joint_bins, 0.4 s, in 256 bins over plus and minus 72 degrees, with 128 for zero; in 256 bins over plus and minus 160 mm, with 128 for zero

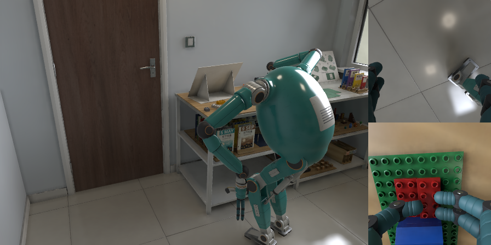R joints 76 113 -62 118 101 -69 -63, 397 -442 813, 0 -1 -100, -1 100 -1, 14, tips 0 -17 129, 12 14 131, -12 14 131. L joints 40 69 -123 107 -30 -45 -92, -8 395 435, 0 -1 -100, 67 -75 1, 126, tips 0 75 145, 12 -74 147, -12 -74 147. Torso joints 362. Base. Camera -774 1496 1480, 69 -62 -38, -67 -74 0

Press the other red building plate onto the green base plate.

127 127 127 128 127 130 128 13 128 130 128 128 127 127 128 126 127 128 128 128 128 128 128 128 255 128 128 128 128 128 128 128 128 128 128 128 128 128
